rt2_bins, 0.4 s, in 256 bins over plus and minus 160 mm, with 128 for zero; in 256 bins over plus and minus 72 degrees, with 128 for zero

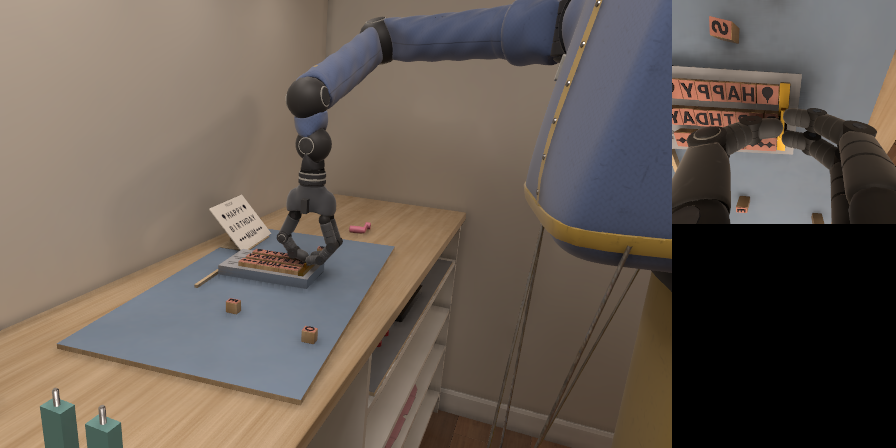R 599 -181 53, 0 0 -100, -100 7 0, 0, tips 0 -13 159, 15 8 160, -15 8 161. Base. Camera 328 868 455, 19 -94 -28, -98 -21 5

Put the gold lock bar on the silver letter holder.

0 128 129 126 128 128 128 255 128 128 128 128 128 128 128 128 128 128 128 128
